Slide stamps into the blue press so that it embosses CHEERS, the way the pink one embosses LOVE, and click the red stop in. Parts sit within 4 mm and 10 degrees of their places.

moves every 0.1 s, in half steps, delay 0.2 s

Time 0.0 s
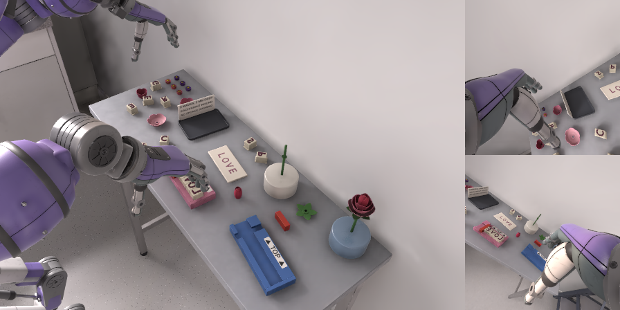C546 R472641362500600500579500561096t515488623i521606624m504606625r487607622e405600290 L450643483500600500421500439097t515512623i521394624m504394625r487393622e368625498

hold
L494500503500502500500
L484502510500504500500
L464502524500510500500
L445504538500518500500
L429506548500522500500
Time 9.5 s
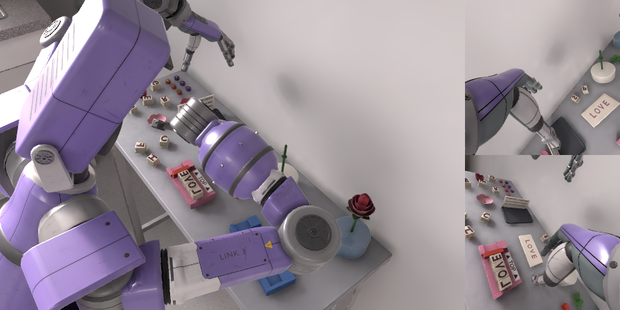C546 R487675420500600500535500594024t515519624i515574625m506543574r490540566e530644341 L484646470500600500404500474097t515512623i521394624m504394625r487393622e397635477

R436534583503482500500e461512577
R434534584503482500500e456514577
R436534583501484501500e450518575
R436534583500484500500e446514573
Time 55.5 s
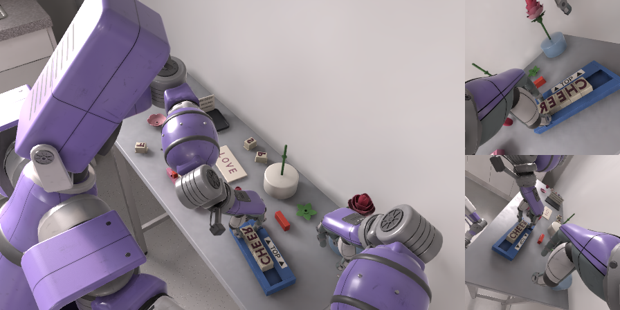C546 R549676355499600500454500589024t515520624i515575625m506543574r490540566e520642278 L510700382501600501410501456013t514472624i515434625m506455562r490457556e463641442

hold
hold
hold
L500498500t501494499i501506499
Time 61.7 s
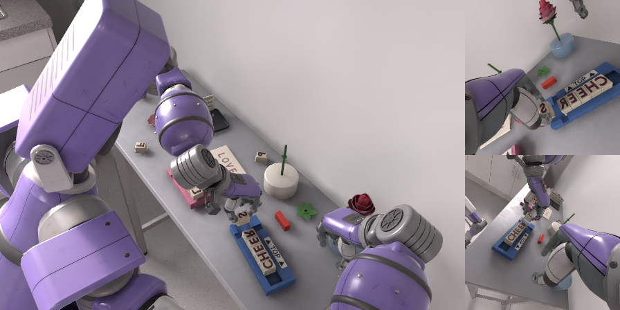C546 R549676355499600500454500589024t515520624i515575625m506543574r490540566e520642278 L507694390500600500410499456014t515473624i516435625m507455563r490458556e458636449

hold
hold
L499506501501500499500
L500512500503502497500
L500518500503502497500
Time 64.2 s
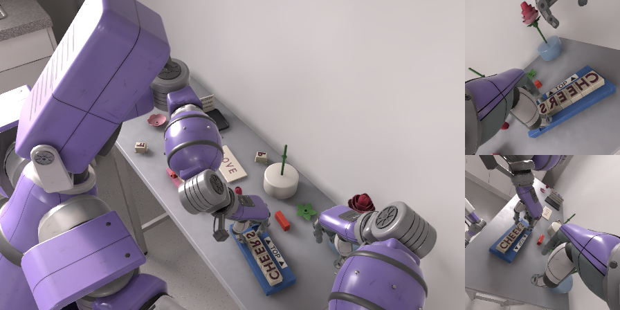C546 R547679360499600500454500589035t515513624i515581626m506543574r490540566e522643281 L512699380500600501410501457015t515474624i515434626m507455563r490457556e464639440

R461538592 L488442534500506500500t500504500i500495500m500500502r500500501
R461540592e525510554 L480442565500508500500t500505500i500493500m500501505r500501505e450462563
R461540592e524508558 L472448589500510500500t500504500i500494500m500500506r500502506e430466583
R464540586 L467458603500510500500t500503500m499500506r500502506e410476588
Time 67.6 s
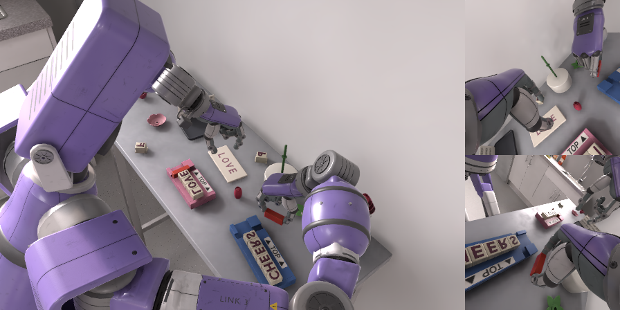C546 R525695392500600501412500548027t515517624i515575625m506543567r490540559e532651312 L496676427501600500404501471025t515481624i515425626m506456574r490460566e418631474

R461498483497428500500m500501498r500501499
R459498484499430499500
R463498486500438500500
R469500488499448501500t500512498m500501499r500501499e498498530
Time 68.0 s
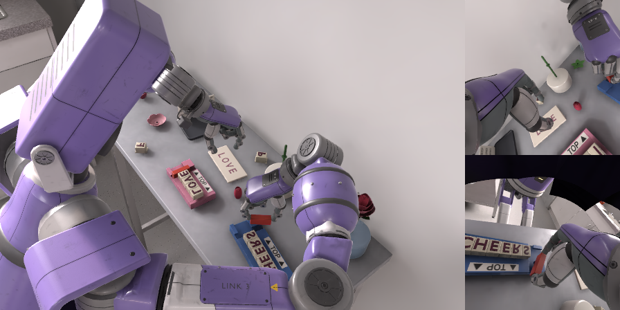C546 R515694388500600500401500490027t515517624i515575625m506544564r490542557e532651323 L496676427501600500404501471025t515481624i515425626m506456574r490460566e418631474

R477500491499464501500e500492520
R487500496500480500500e500496511
hold
R499500499
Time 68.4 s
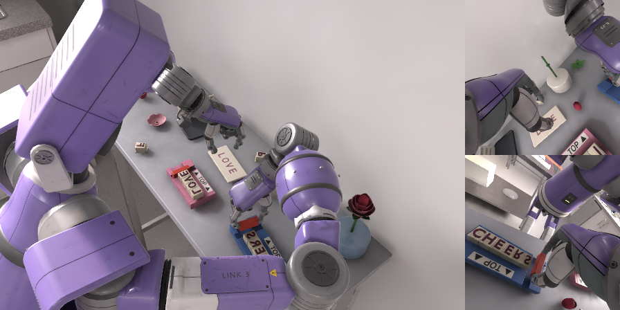C546 R509694386500600500409500458028t515517624i515575625m506545563r490543556e532650328 L496676427501600500404501471025t515481624i515425626m506456574r490460566e418631474

hold
hold
R499506501
R497512500499500499500
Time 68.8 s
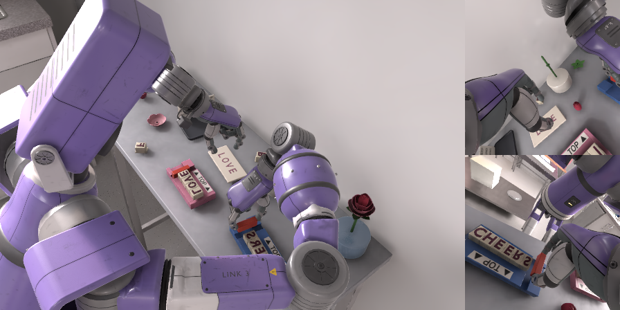C546 R509694385500600500410500456028t515517624i515575625m506545563r490543556e532650328 L496676427501600500404501471025t515481624i515425626m506456574r490460566e418631474

R499516499
R501516496
R501514496
R500512497
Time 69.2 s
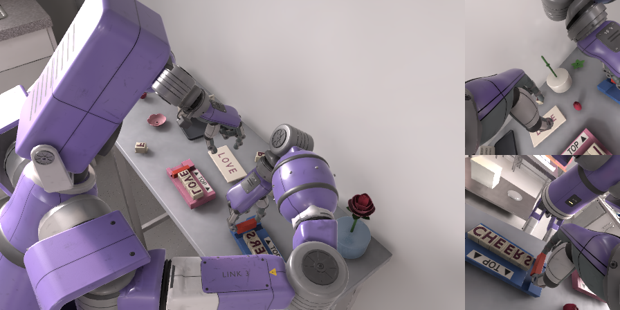C546 R509696385500600500410500456028t515517624i515575625m506545563r490543556e532652327 L496676427501600500404501471025t515481624i515425626m506456574r490460566e418631474

R500510500
R500510500
hold
R501504499
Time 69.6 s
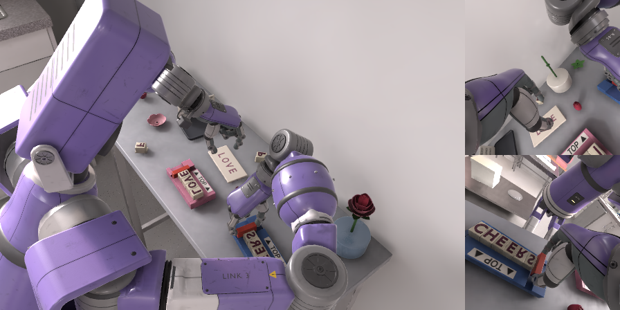C546 R509699385500600500410500457028t515517624i515575625m506545563r490543556e532653327 L496676427501600500404501471025t515481624i515425626m506456574r490460566e418631474

R500502500
R500502500
hold
hold
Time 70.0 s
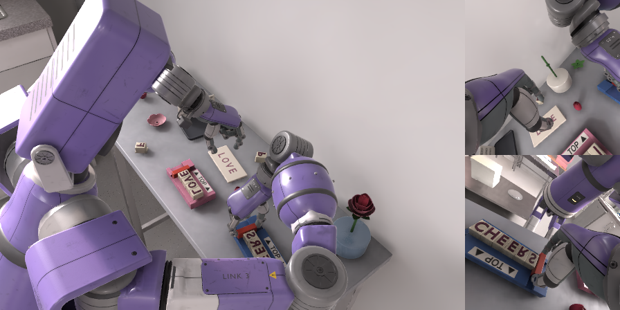C546 R509700385500600500410500457028t515517624i515575625m506545563r490543556e532653327 L496676427501600500404501471025t515481624i515425626m506456574r490460566e418631474

R500502500t501515498i502487498
R500504500i502486498
R500508500
R500512500
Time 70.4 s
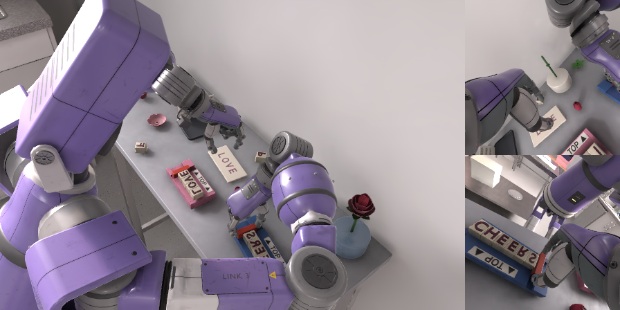C546 R509700385500600500410500457028t515517624i515575625m506545563r490543556e532654327 L496676427501600500404501471025t515481624i515425626m506456574r490460566e418631474

R500514500
R500514500
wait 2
R500510500
R500506500
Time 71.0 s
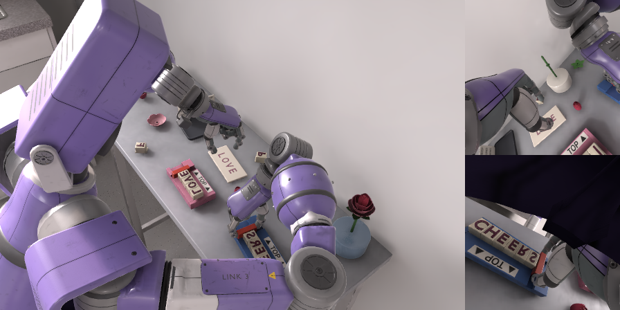C546 R509700385501600500410501457028t515517624i515575625m506545563r490543556e532654327 L496676427501600500404501471025t515481624i515425626m506456574r490460566e418631474

R500502500
R500500500
R500500500
R499500499
hold
R500500500
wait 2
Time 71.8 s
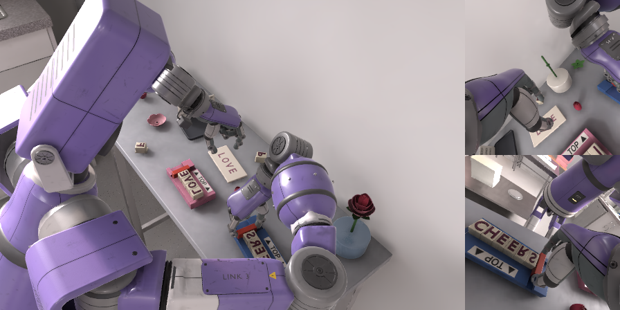C546 R509700385500600500410500457028t515517624i515575625m506545563r490543556e532654327 L496676427501600500404501471025t515481624i515425626m506456574r490460566e418631474

R500498500
Rt502516497
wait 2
Rt501508499i501493499
Rt500499500i500499500
R499488499500502500500i500501500
R500474497500506500500t500499500i500501500
R496462490500522500500t500499500i500502500
R490456482500542500500t500496500i500505500m500499502r500499502e503478449
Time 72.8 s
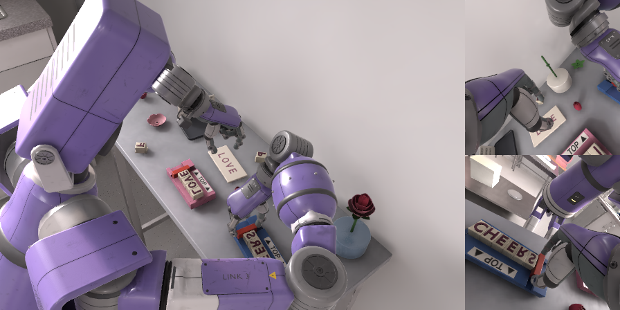C546 R509698385500600500410500457031t515515624i515576626m506545563r490543556e532654327 L496676427501600500404501471025t515481624i515425626m506456574r490460566e418631474

R485450470500556500500t500491500i500510500m500499506r500499505e501474424
R482448462501564501500t500490500i500511500m500498507r500497506e495474409
R481448457500570503500m500499507r500498506e488476399
R479450459500568503500m500500505r500499505e481476401
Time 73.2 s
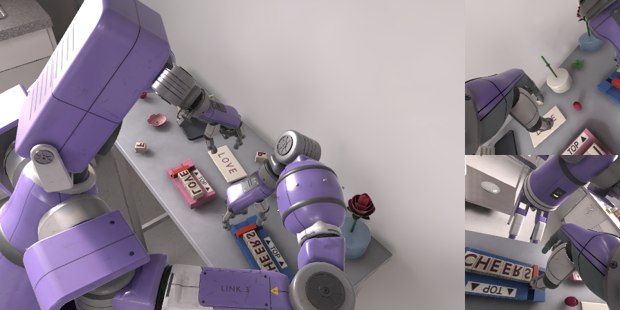C546 R506687379501600500400501494042t515508624i515586626m506544568r490541560e532648312 L496676427501600500404501471025t515481624i515425626m506456574r490460566e418631474

R479456462499562501500m500501504
R483462469500552500500r500500502
R490476479500534500500m500500501
R496486487501518501500
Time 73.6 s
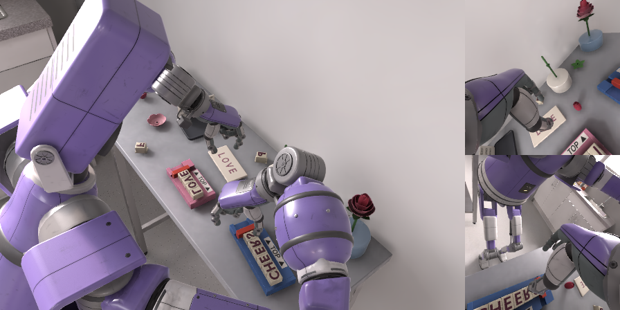C546 R502679372500600500406500534047t515504624i515589626m506544573r490540565e529644297 L496676427501600500404501471025t515481624i515425626m506456574r490460566e418631474

R497496494
hold
R500500500
hold
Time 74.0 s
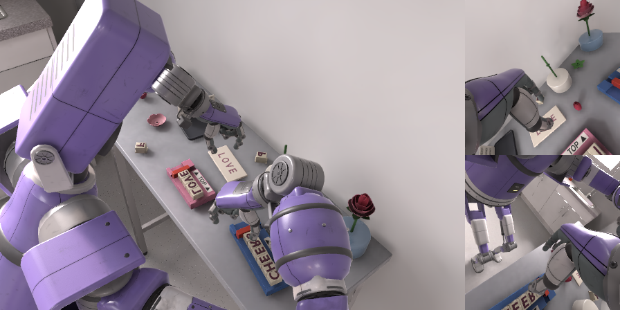C546 R501676369500600500411500545047t515504624i515589626m506544574r490540566e527643290 L496676427501600500404501471025t515481624i515425626m506456574r490460566e418631474

hold
hold
hold
hold
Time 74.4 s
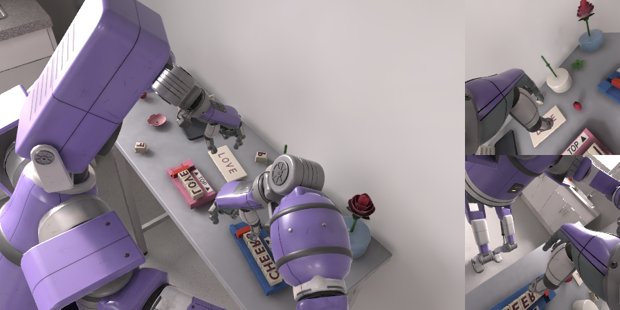C546 R501676369500600500411500545047t515504624i515589626m506544574r490540566e527643290 L496676427501600500404501471025t515481624i515425626m506456574r490460566e418631474

hold
hold
hold
hold
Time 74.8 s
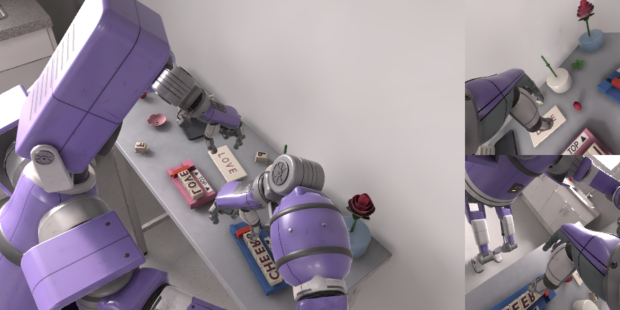C546 R501676369500600500411500545047t515504624i515589626m506544574r490540566e527643290 L496676427501600500404501471025t515481624i515425626m506456574r490460566e418631474

done
